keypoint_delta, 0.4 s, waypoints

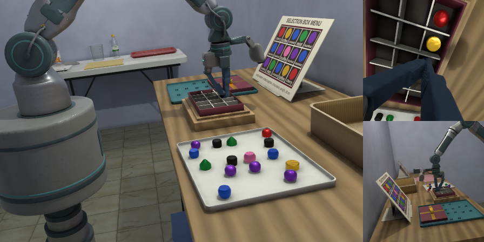R 111 311 1098, 1 100 1, 99 -1 13, 0. Base. Camera 376, -4 33 94, 99 11 0

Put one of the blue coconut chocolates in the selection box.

R498467489501501497501501496 B500500500
